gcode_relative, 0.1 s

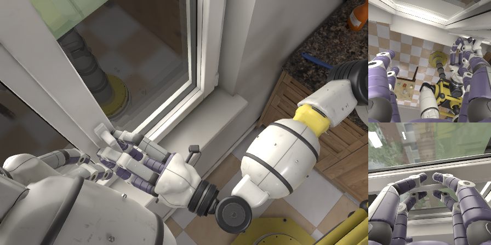R 668 396 1457, 90 44 0, -5 10 -99, 15, tips 30 -19 234, 29 22 235, -29 21 235, -29 -21 235. L 551 548 1609, 0 0 -100, 42 -91 0, 202, tips 29 117 235, 29 -117 234, -29 -117 234, -29 117 234. Camera 350 366 2254, 32 -18 -93, -57 -82 -3

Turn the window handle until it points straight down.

T1 G91 G1 X-1.6 Y-5.5 Z0.0 A-2.2 B-1.3 C0.1 S37.5
T1 M100 (thumb) 0.0 -13.1 0.0
T1 M100 (index) 0.0 13.9 1.0
T1 M100 (middle) 0.0 12.0 0.0
T1 M100 (ring) 0.0 -12.0 0.0
T2 G91 G1 X0.1 Y0.0 Z0.0
